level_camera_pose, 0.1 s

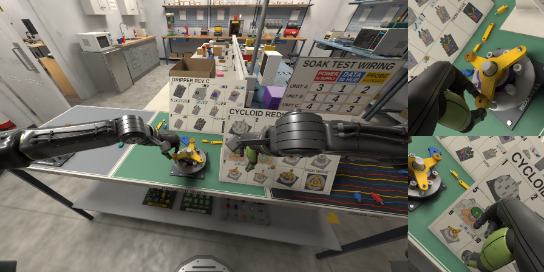R 131 345 273, 0 100 0, -11 0 99, 25, tips 15 19 124, 15 75 125, 7 44 74, -10 40 66, -21 39 59. L -127 426 369, 0 100 1, -55 0 -84, 8, tips 13 -31 124, 15 -62 125, 6 -45 63, -10 -43 55, -22 -41 51. Base. Head 0 41. Camera 1396, 0 66 75, 100 0 0
R533586318500600500489500599025t500500500i500500500m500500500r500500500l500500500 L468607342500600501445500416008t500500500i500500500m500500500r500500500l500500500 B500500500 E500500

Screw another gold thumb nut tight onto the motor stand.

R533586319500600500489500599025t500501500i500501501 L469607343500600500443500418000t502463482i508539478l501501500 B500500499 E501500
